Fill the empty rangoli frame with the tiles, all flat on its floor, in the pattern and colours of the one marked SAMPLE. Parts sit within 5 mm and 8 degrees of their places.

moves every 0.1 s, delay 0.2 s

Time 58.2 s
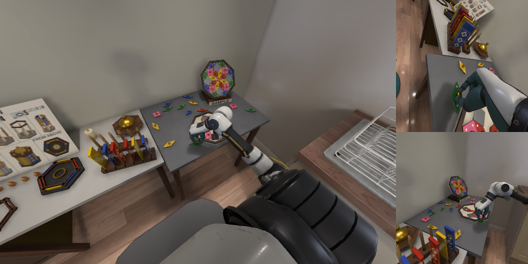C550 R506644358497600501402497518002t515533624i516556625m507545563r490543556l478542551e580612295

R545499523500507500500
R539502521500506500500
R530507516500504500500
R522511511501503500500
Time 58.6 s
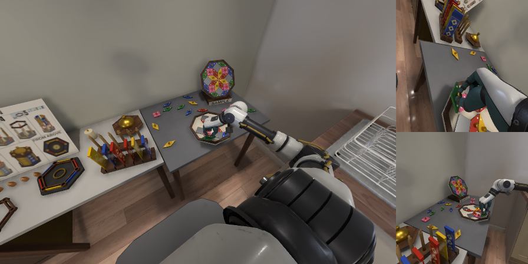C550 R525644369497600501404497528002t515533624i516556625m507545563r490543556l478542551e597591300

R511513505
R503512502
R499508499
R499502499
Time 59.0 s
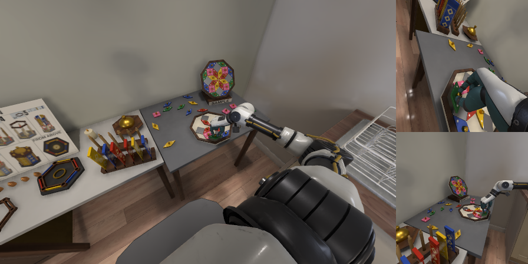C550 R529649371497600501405497530002t515533624i516556625m507545563r490543556l478542551e598590299

hold
hold
R499500499
R499502499
R499505499
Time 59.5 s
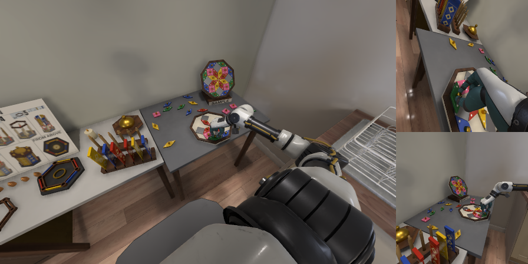C550 R529650371497600501405497530002t515533624i516556625m507545563r490543556l478542551e598591299

R499507499
R499507499
R499506499
hold
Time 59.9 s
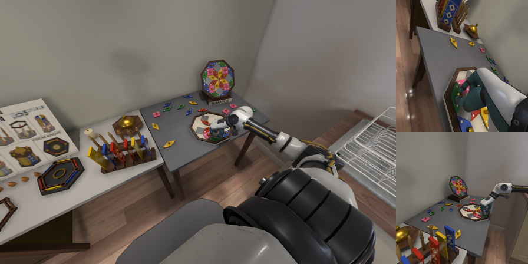C550 R529653371497600501405497530002t515533624i516556625m507545563r490543556l478542551e596595298

hold
hold
Rt500507498i501494498
Rt500502499i500498499
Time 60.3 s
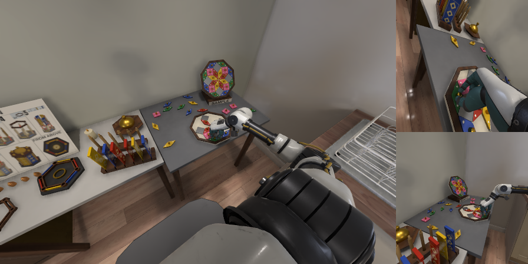C550 R529654371497600501405497530002t515533624i516556625m507545563r490543556l478542551e595596298

Rt500499500i500501500
R499498499t500497500i500503500
R499495499t500495500i499505500
R499491499t500490500i499513499m500500502r500498504l500498504
R499485499t500494500i499511500m500499507r500499503l500499503
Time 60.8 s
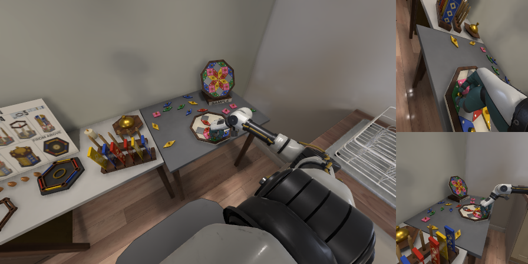C550 R529653371497600501405497530007t515530624i516559625m507545563r490543556l478542551e596595298

R498482499t500498500r500498507l501498505
R492483499500498500500i500502500m500500503r500499504
R483487498499497500500m500500502r500500504l500500502
R471490496499495500500m500500502r500500502l500500502
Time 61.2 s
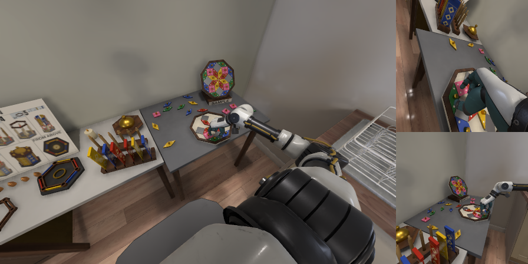C550 R528648371497600501404497529017t515524624i515570625m507544570r490541562l479539556e598591300

R462493495500493500500r500500502l501499502
R453495494501492500500m500500502r500500502l501499503
R448497493500491500500m500500502r500500502
R446498493500490500500m500500502r500499501
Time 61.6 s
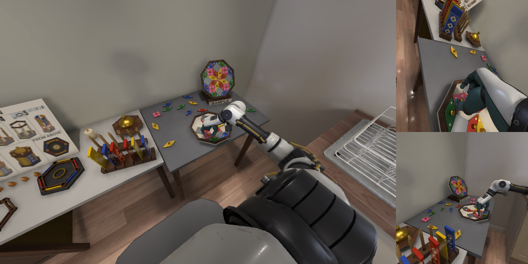C550 R514645369497600501402497520017t515525624i515570625m507543572r490541565l479539558e584606300

R446499493500490500500m500500502
R447499493500491500500
R448499493500491500500
R448498493500490500500
